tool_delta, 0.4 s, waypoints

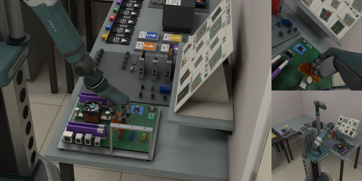R -39 989 1157, 0 100 0, 97 0 -23, 4, tips 15 38 124, 24 56 125, 6 56 125. Base. Camera 1040, 1 60 80, 100 -2 0

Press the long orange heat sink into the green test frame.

R499500514500500500499t500500500i500500500m500500500 B500500500
